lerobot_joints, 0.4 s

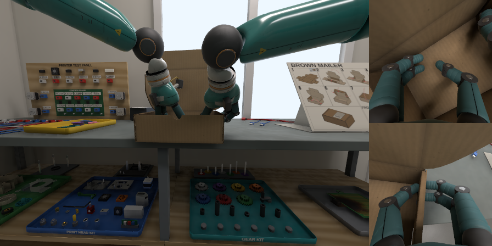R joints 122 52 -87 112 -136 90 -7, 628 -100 846, 74 -19 -64, 0 -96 29, 7, tips 0 -30 144, 12 -3 132, -12 -8 128. L joints 137 56 -106 101 -97 49 -50, 621 49 822, 43 -21 -88, -62 -77 -12, 22, tips 0 19 143, 12 -22 146, -12 -19 145. Torso joints 316. Base. Head 2 8. Camera 179 3 898, 99 3 -14, 3 -100 0
{"right_j1.pos": 121.6, "right_j2.pos": 52.3, "right_j3.pos": -86.7, "right_j4.pos": 111.7, "right_j5.pos": -135.6, "right_j6.pos": 90.3, "right_j7.pos": -7.1, "right_grip.pos": 5, "right_thumb_x.pos": 0.0, "right_thumb_y.pos": -29.6, "right_thumb_z.pos": 144.4, "right_index_x.pos": 11.5, "right_index_y.pos": -3.4, "right_index_z.pos": 132.0, "right_middle_x.pos": -11.5, "right_middle_y.pos": -8.3, "right_middle_z.pos": 128.0, "left_j1.pos": 137.4, "left_j2.pos": 55.7, "left_j3.pos": -105.9, "left_j4.pos": 100.7, "left_j5.pos": -97.1, "left_j6.pos": 49.4, "left_j7.pos": -50.3, "left_grip.pos": 18, "left_thumb_x.pos": 0.0, "left_thumb_y.pos": 18.9, "left_thumb_z.pos": 143.3, "left_index_x.pos": 11.5, "left_index_y.pos": -21.9, "left_index_z.pos": 146.1, "left_middle_x.pos": -11.5, "left_middle_y.pos": -19.4, "left_middle_z.pos": 144.8, "t1.pos": 316.4, "forward.pos": 0.0, "left.pos": 0.0, "turn_left.pos": 0.0, "pan.pos": 2.0, "tilt.pos": 8.0}

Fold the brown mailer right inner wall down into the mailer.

{"right_j1.pos": 121.9, "right_j2.pos": 52.1, "right_j3.pos": -86.5, "right_j4.pos": 111.3, "right_j5.pos": -135.4, "right_j6.pos": 90.6, "right_j7.pos": -7.2, "right_grip.pos": 21, "right_thumb_x.pos": 0.0, "right_thumb_y.pos": -28.6, "right_thumb_z.pos": 142.5, "right_index_x.pos": 11.5, "right_index_y.pos": 20.6, "right_index_z.pos": 143.3, "right_middle_x.pos": -11.5, "right_middle_y.pos": 13.9, "right_middle_z.pos": 141.6, "left_j1.pos": 136.4, "left_j2.pos": 55.2, "left_j3.pos": -106.6, "left_j4.pos": 100.3, "left_j5.pos": -97.6, "left_j6.pos": 49.2, "left_j7.pos": -50.1, "left_grip.pos": 22, "left_thumb_x.pos": 0.0, "left_thumb_y.pos": 22.8, "left_thumb_z.pos": 144.9, "left_index_x.pos": 11.5, "left_index_y.pos": -22.1, "left_index_z.pos": 146.1, "left_middle_x.pos": -11.5, "left_middle_y.pos": -22.5, "left_middle_z.pos": 146.7, "t1.pos": 316.1, "forward.pos": 0.0, "left.pos": 0.0, "turn_left.pos": 0.0, "pan.pos": 1.9, "tilt.pos": 8.0}
